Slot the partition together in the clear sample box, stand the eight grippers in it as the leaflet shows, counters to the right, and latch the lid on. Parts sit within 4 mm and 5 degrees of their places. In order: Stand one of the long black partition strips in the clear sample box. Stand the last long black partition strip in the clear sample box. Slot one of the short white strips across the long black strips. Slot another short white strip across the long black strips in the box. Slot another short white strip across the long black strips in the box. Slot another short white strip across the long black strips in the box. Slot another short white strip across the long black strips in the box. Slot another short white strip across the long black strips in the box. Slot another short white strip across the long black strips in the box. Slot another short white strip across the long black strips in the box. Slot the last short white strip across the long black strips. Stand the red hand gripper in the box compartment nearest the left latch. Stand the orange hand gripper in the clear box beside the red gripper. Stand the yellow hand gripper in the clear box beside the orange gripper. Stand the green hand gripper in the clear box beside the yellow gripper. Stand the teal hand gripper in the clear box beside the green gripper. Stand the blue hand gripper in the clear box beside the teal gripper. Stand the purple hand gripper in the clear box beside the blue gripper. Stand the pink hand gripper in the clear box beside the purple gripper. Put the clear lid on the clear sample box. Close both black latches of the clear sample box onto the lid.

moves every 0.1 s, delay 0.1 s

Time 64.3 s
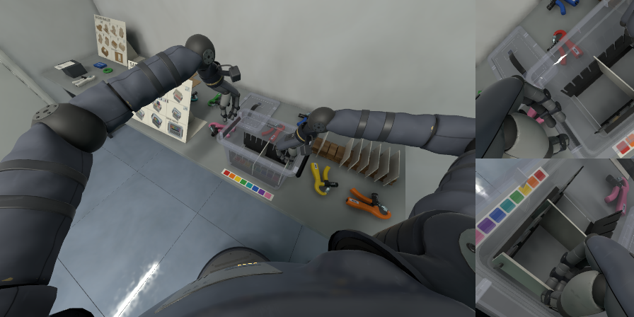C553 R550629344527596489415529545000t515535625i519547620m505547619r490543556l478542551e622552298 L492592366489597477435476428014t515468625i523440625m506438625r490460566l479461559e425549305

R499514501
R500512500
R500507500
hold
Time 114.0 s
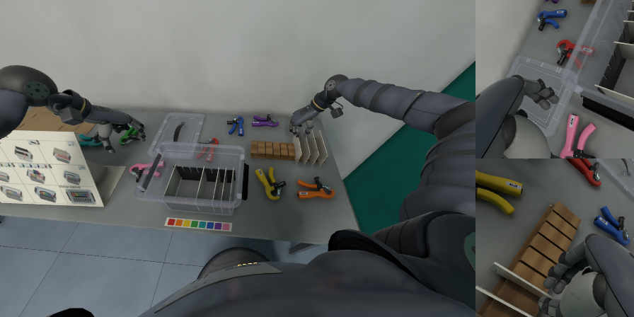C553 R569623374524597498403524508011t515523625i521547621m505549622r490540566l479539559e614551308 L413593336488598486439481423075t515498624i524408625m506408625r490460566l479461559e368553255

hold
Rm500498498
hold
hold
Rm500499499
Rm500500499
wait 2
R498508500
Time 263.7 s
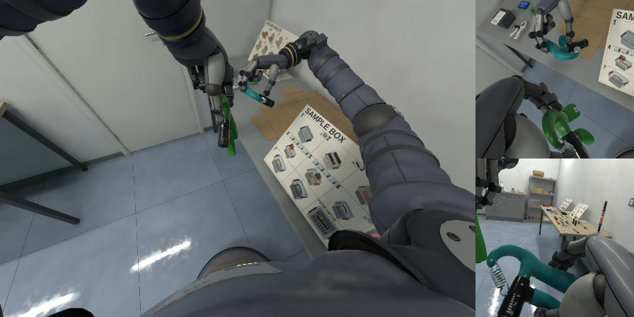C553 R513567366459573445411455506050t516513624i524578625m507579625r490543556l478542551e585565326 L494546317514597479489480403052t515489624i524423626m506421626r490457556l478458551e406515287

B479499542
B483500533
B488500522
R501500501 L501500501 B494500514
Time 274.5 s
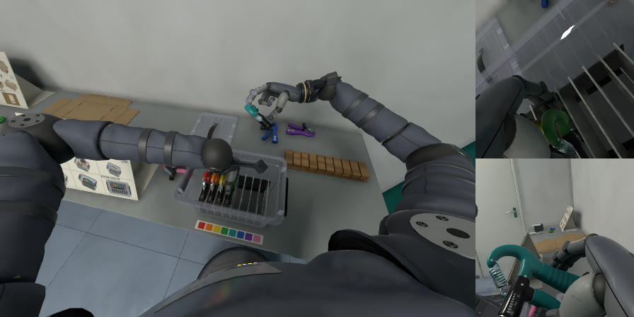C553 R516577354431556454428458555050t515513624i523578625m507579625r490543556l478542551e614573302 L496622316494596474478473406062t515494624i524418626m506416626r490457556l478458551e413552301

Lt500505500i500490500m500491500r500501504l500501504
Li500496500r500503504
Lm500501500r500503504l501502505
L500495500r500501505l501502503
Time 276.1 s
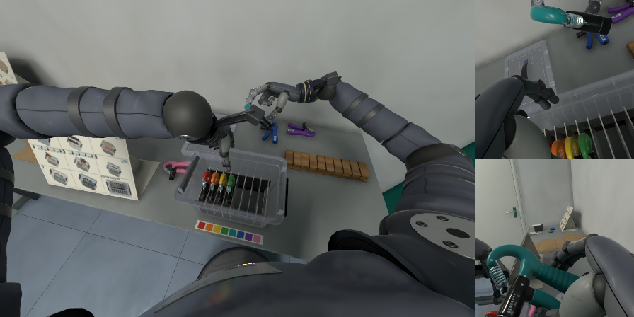C553 R516577354431556454428458555050t515513624i523578625m507579625r490543556l478542551e614573302 L494586321521597491503490401076t515499624i524408626m506408626r490460566l479461560e403535295

L500478506507487490500
L502478506508487490500
L503478507508486490500
L505478507508487490500
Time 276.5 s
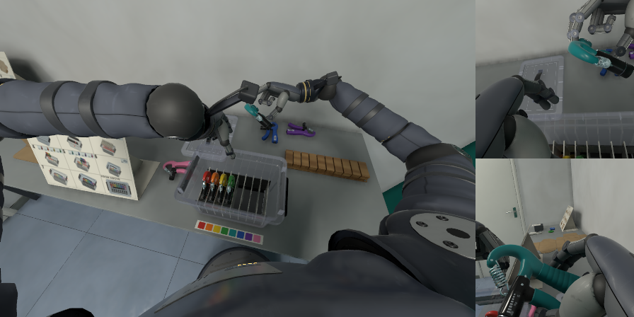C553 R516577354431556454428458555050t515513624i523578625m507579625r490543556l478542551e614573302 L496576325536593508523500403076t515499624i524408626m506408626r490460566l479461560e403533294

L506478507508487490500
L506478508509487491500e510491504
L507477510509487491500e512491505
L509476511509488491500e513491505
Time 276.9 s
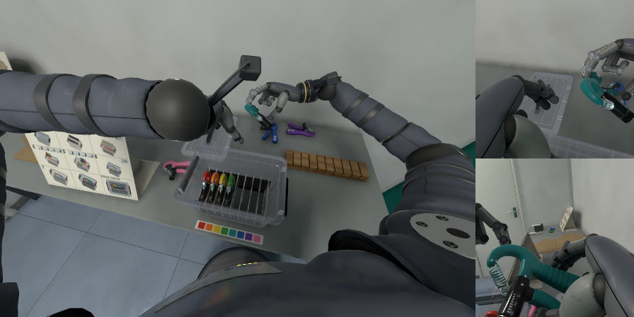C553 R516577354431556454428458555050t515513624i523578625m507579625r490543556l478542551e614573302 L498567329545586525539507408076t515499624i524408626m506408626r490460566l479461560e405531295

R500500500 L510476512508489491500
L508479511507491492500
L506485508505494495500
L503491504503496497500
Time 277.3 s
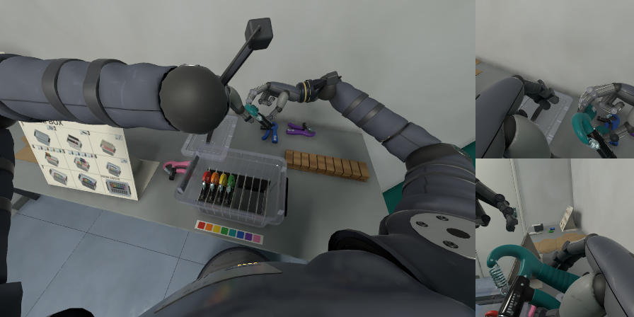C553 R516577354431556454428458555050t515513624i523578625m507579625r490543556l478542551e614573302 L502557334550576541554510416076t515499624i524408626m506408626r490460566l479461560e411528297

hold
hold
Rt500520497
hold
L502504502500501500500
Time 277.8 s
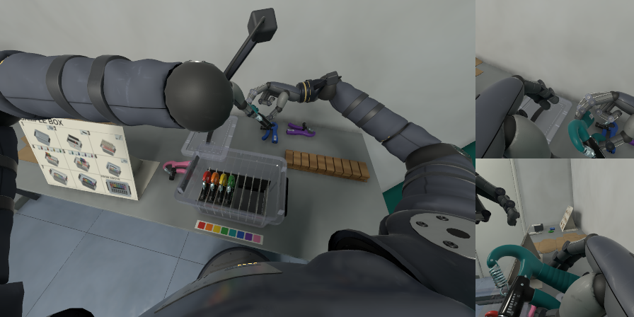C553 R516577354431556454428458555050t515513624i523578625m507579625r490543556l478542551e614573302 L503555335550575544556511418076t515499624i524408626m506408626r490460566l479461560e413527298

L505509506500502499500
L508514510500502498500
L510518512500502498500
L512519511e507510506
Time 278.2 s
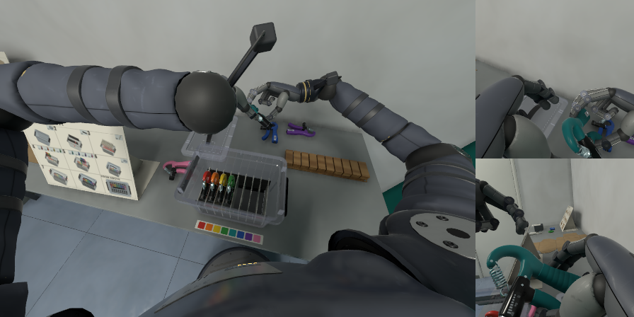C553 R516577354431556454428458555050t515513624i523578625m507579625r490543556l478542551e614573302 L506561339553574542554509416076t515499624i524408626m506408626r490460566l479461560e414532300

L511516510e508506505
Re502495500 L510513507
L507510505
L505506503
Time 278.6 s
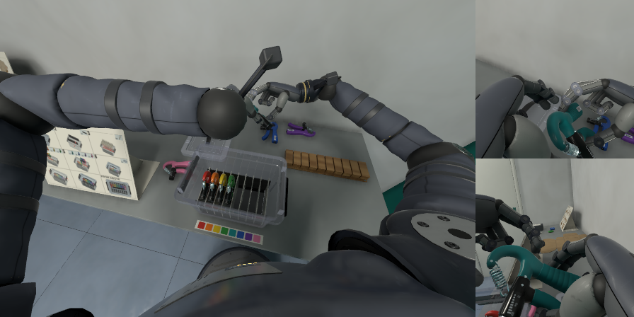C553 R516577354431557454428457555050t515513624i523578625m507579625r490543556l478542551e614572303 L510567342553573542554509416076t515499624i524408626m506408626r490460566l479461560e418535302

hold
L500501500
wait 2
Lt500491500i500507499m500508499
Lt500487500i500511499m500512499
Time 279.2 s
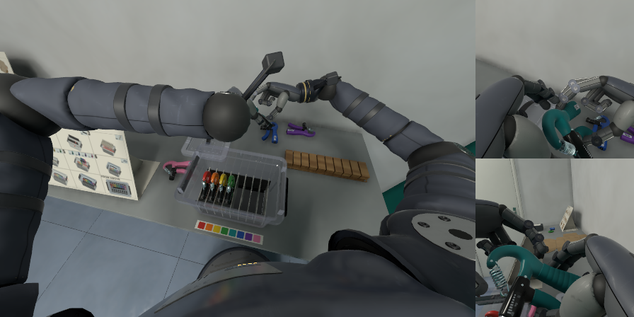C553 R516577354431556454428458555050t515513624i523578625m507579625r490543556l478542551e614572303 L511568343553573542554509416076t515499624i524408626m506408626r490460566l479461560e419535302

Lt500487500i500511500m500512500
Lt500495500i500513500m500512500
Lt500503500i500512500m500512500
Rt502520497m500488496 Lt500494500i500502500m500501499
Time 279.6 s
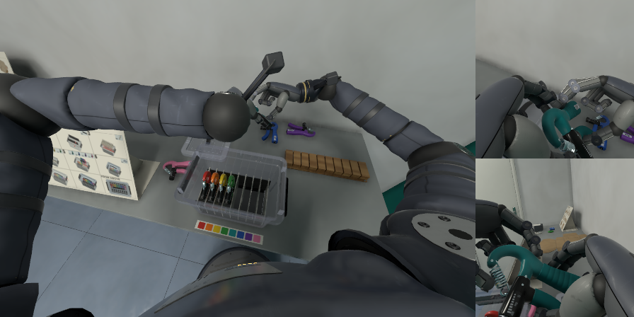C553 R516577354431556454428458555050t515513624i523578625m506579625r490543556l478542551e614572303 L511568343553573542554509416055t515490624i524419625m506421626r490460566l479461560e419535302

Lt501479498i499503499m500503498r500500497l500500498
Lt502466495i499506499m500506497l501500497
Lt502468494i498511498m500510497r500500497
Lt503469494i498516498m500515497r500500497l501499497
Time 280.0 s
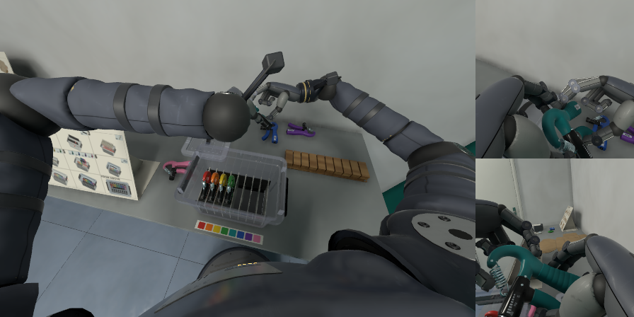C553 R516577354431556454428458555050t515513624i523577625m507579624r490543556l478542551e614572303 L511568343553573542554509416053t515488624i524420625m506421625r490460564l479461558e419535302

Lr500500497
Lm500515496l500500498
Lr500500497l500500498
Rt500510499i500496500m500494499
Rt500499500i500499500m500499500 Lr500499497l500499498
Rt500499500i500501500m500501500
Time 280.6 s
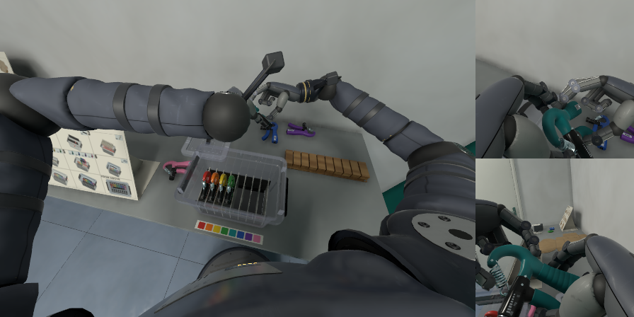C553 R516577354431556454428458555051t515512624i523578625m506579624r490543556l478542551e614572303 L511568343553573542554509416051t515488625i524421625m505422625r490460559l479460554e419535302

Rt500498500i500503500m500503500
R500500499t500497500i500504500m500504500 Lr499499499l500499498
Rt501495500i500507500m500506500r500499502l500499501
Rt500497500m500504501r500497503l501497503
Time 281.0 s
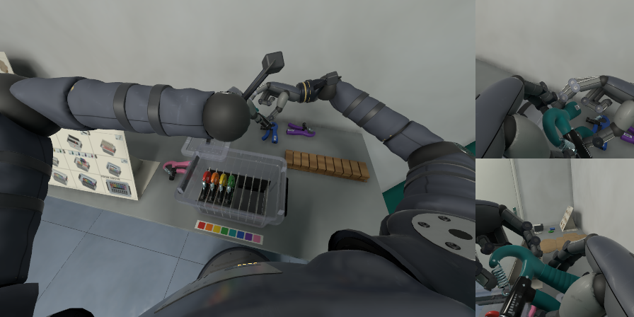C553 R516577354431556454428458555057t515510624i523580625m506582624r490543556l478542551e614572302 L511568343553573542554509416051t515488625i524421626m505422625r490459557l479459552e419535302

Rr500499505l500499504 Lr500499499
Ri501501500r500499504l501499503
Rr500501505l501500506
R503497502t500501500r500499505 L500497497500502501500
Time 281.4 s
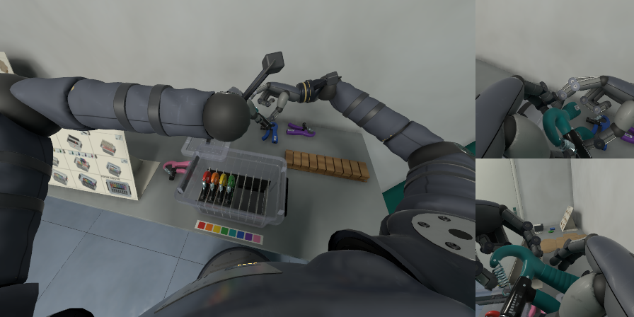C553 R516577354431556454428458555064t515507624i523586625m506586625r490541560l478540554e614572302 L511568343553574542554509416051t515487625i525421626m505422625r490458556l478458551e419535302

R509493506r500499505 L499494493498504502500
R515489511501500499500 L497489488496506505500
R519487515502500498500 L496485483494509508500
R523495521504499496500m500501500 L496484479492512509500
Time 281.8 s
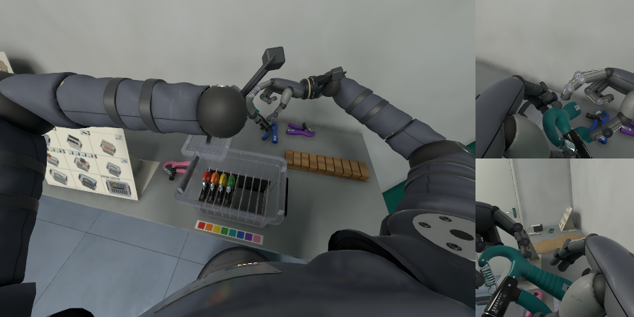C553 R520574357432557454428458555064t515507624i524586625m506586625r490540566l479540559e614571303 L510566340552577537549509413051t515487625i525421626m505422625r490458556l478458551e417533301

R524508528508497492500 L495487478492513510500
R523517532511496489500 L495490479492513510500
R522520532512496487500 L495492481492513511500
R519522529512497487500 L496494482491514511500e496487494
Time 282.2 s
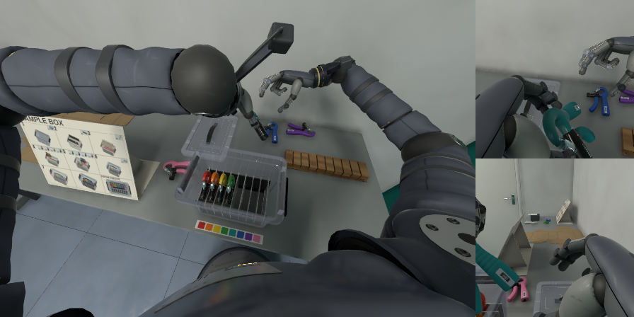C553 R530577368440569459422460548064t515507624i524586625m506587625r490540566l479540559e610569308 L508561330545587518531504405051t515487624i525420626m505422625r490458556l478458551e413527298

R516523526513497487500 L496497481491514511500i497517497m501514497r500499499
R513526524513496487500 L496501482492513510500
R509529523513497487500 L496504483492513510500
R506531522513497487500 L496507485492513511500
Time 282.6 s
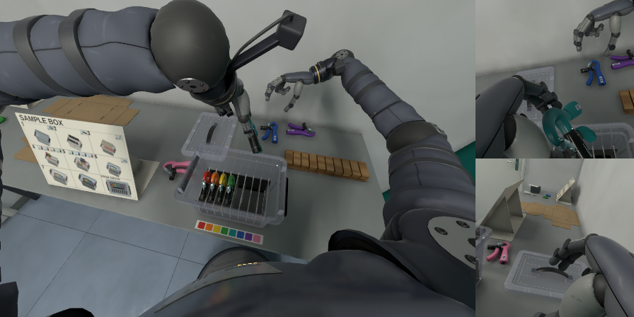C553 R538588381457585470412468536064t515507624i524586625m506587625r490540566l479540559e603568315 L506560321532595498511495401051t515487624i524420626m505422625r490457556l478458551e412523296

R505533520513497487500e491497506 L496510486492514511500
R505535518513498487500e493500505 L497513487492514511500
R505536518513498487500e492505503 L498516488492513511500
R504539519513498488500e490508504 L500519491493512510500
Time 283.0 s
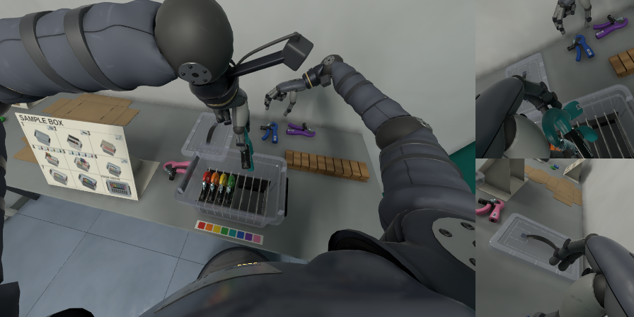C553 R542603390476596486406480528064t515507624i524586625m506587625r490540566l479540559e599567318 L503565314514597482492483402051t515487625i524420626m505422626r490457556l478458551e414523297

R505542521513499488500e490508504 L500523495493512509500
R506542520512499488500 L500530497495509507500
R506540519511499489500 L500536499
R505533516509499492500 L500540499500501501500
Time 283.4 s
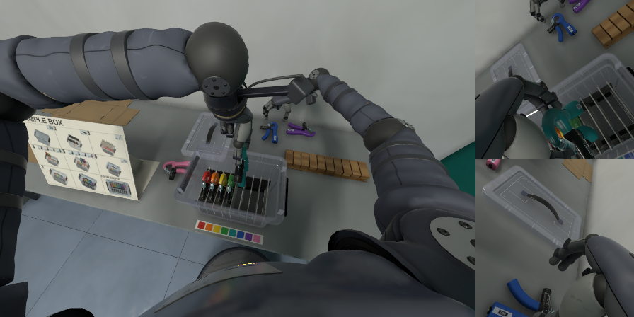C553 R545623401496600506403494522064t515507624i524586625m506587625r490540566l479540559e592572321 L503577311496596471478471407051t515487625i524420626m505423626r490457556l478458551e418530300

R503523511506500495500 L499541499
R502512506504500497500 L500536500e499516503
R501505501 L500527500
L500515499
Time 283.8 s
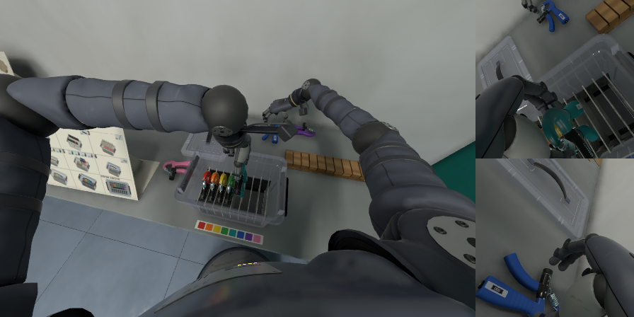C553 R547632405503599514402500522064t515507624i524586625m506587625r490540566l479540559e589574321 L503592311495596471478471407051t515487625i524420626m505423626r490457556l478458551e418536302

L500505499
L500500500
hold
hold
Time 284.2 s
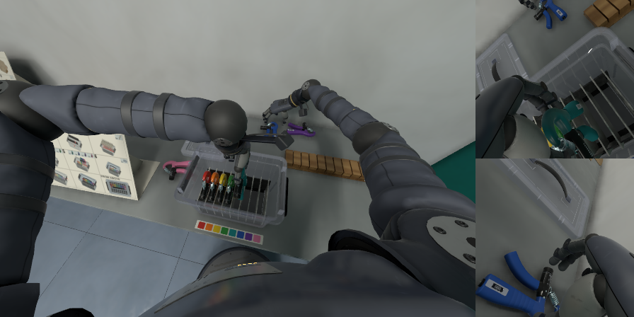C553 R547632405503599514402500521064t515507624i524586625m506587625r490540566l479540559e589574321 L503596311495596472478471407051t515487625i524420626m505423626r490457556l478458551e418538302

R499508501t500495500i500506500m500505500 L499501500502500502500
R498517501499501500500 L498503499504500504500
R497524501t500495500 L498506499504501504500
R497526502 L498510500503501504500
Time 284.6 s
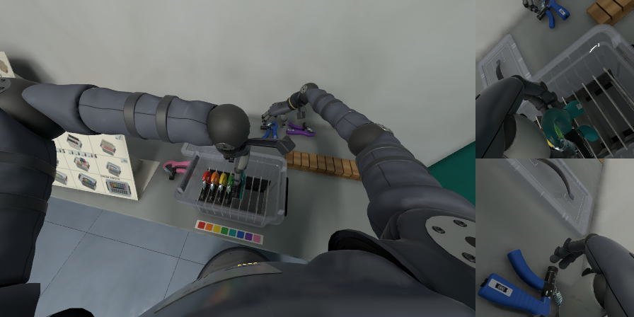C553 R547637406503599513403500522073t515503624i524591626m507591625r490540566l479540559e587576322 L502598311492596475479474406051t515487625i524420626m505423626r490457556l478458551e419537303

R498525501 L499513500t501470494i497517497m502513496
R499521500 L500516500
R500515499 L500517501
R500511499 L500519502
